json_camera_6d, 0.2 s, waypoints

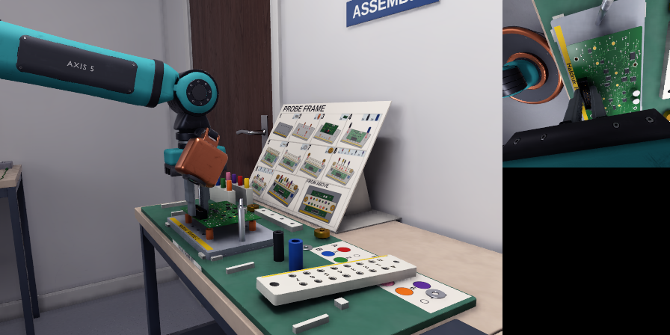R -105 81 767, 3 99 16, 88 -10 46, 15. Camera 265, -3 -99 -16
{"arm": {"position": [-0.105, 0.081, 0.767], "rotation": [-0.466, -0.123, 0.876, 0.884, -0.101, 0.457], "gripper": 0.015}}

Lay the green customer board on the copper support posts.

{"arm": {"position": [-0.104, 0.090, 0.769], "rotation": [-0.477, -0.125, 0.870, 0.879, -0.100, 0.467], "gripper": 0.000}}
